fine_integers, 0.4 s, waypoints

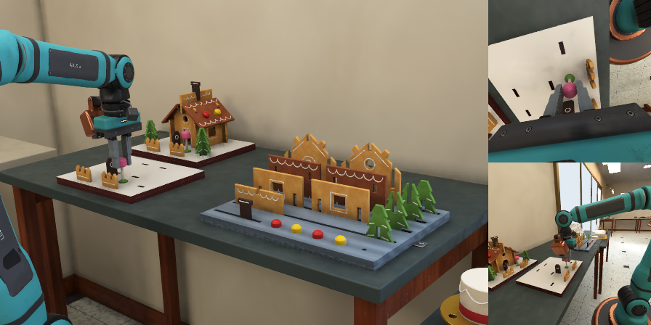R 391 221 67, 0 1 -100, -97 -25 0, 25. Camera -232 -1210 474, 55 79 -27, 81 -58 -4
39144,22087,6707,-24775,19217,47,2496

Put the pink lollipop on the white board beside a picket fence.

39145,22087,6710,-24775,19219,47,3796
